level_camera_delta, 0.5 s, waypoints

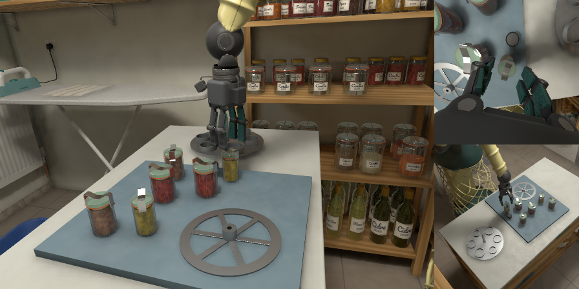R 12 273 726, -1 100 0, 71 1 70, 56. Base. Camera 410, -2 37 93, 100 6 0

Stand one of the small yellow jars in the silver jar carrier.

R502564501 B500500500
